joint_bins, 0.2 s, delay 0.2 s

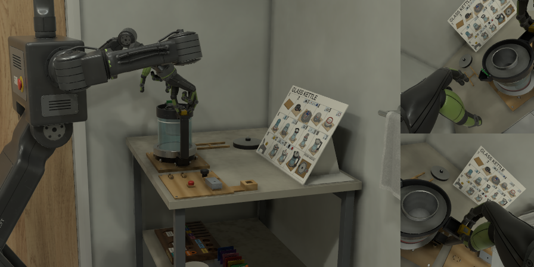R joints 101 15 -101 103 61 -83 102, 491 16 214, 0 4 -100, 99 -15 -1, 15, tips 15 33 124, 24 63 125, 7 62 125, -10 43 56, -22 42 51. L joints 48 50 -24 110 61 -92 15, 498 274 249, -2 2 -100, -94 35 3, 82, tips 15 2 125, 24 -96 125, 6 -95 126, -10 -40 66, -21 -39 59. Torso joints 454. Base. Camera -401 -1772 623, 46 86 -24, 88 -47 0

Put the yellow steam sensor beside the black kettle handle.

128 127 128 128 128 128 128 1 128 128 128 128 128 128 128 128 128 128 128 128 128 128 128 128 128 128 128 128 128 128 218 128 128 128 128 128 128 128 128 128 128 128 128 128 128 128 128 128 128 128
